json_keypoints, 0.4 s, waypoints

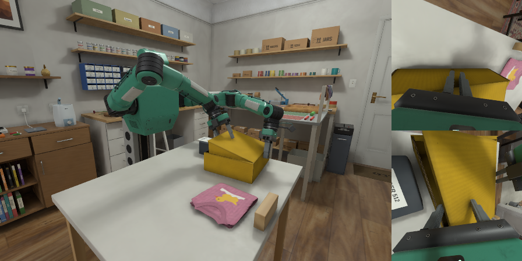R 586 48 125, 48 2 -88, 87 7 48, 66. L 786 79 71, 4 -34 -94, 5 -94 35, 12. Base. Camera 1035 -760 401, -61 76 -25, 78 63 0
{"right": {"points": [527.8, 45.1, 230.3, 548.4, 45.1, 104.6, 623.1, 50.7, 145.9]}, "left": {"points": [780.6, 120.0, 183.9, 786.8, 63.6, 76.9, 785.1, 93.7, 65.7]}, "base": [0.0, 0.0, 0.000]}

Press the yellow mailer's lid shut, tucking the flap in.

{"right": {"points": [546.2, 46.5, 242.8, 544.0, 45.0, 115.1, 626.5, 51.2, 143.6]}, "left": {"points": [780.2, 119.6, 183.6, 786.3, 63.2, 76.7, 784.6, 93.3, 65.5]}}
